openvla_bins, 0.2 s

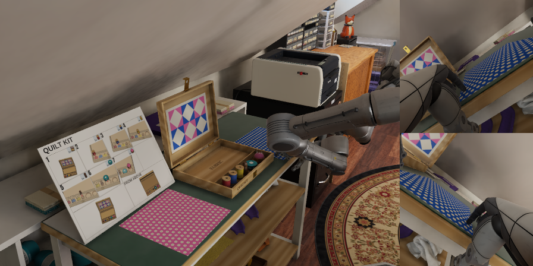R 482 42 1776, -41 68 61, -71 -66 24, 48, tips 11 7 134, 16 96 135, 7 47 80, -11 44 71. L 355 114 1612, -41 68 60, 72 65 -24, 48, tips 11 -7 134, 16 -96 135, 7 -47 80, -11 -44 72. Base. Camera 738, 0 -92 -40

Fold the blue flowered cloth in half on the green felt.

134 131 125 128 128 128 117 128 128 128 128 128 128 128 128 128 128 128 128 135 131 124 128 128 128 118 128 128 128 128 128 128 128 128 128 128 128 128 128 128 128
